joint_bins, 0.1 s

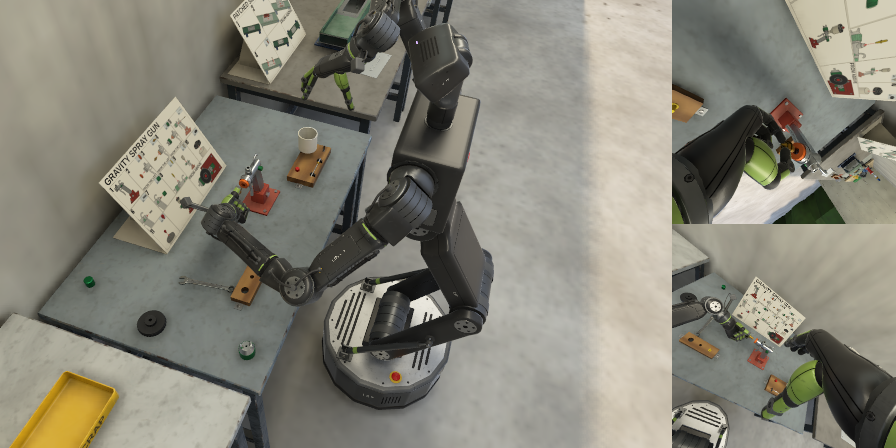R joints 143 13 -80 107 109 -98 97, 294 35 1298, 0 0 -100, 100 0 0, 96, tips 15 -12 123, 21 106 124, 4 106 125, -13 107 122, -28 104 102. L joints 40 34 -38 79 94 -69 102, 538 93 933, 1 -100 -1, -19 -1 98, 2, tips 18 -34 106, 18 -57 108, 7 -45 63, -10 -42 56, -22 -42 51. Torso joints 455. Base. Camera 0 1000 2042, 16 -62 -77, -95 -31 6

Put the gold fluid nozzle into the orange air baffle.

128 128 128 128 128 128 128 255 128 128 128 128 128 128 128 128 128 128 128 128 128 128 128 127 128 128 130 126 130 131 0 128 128 128 128 128 128 128 128 128 128 128 128 128 128 128 128 128 128 128
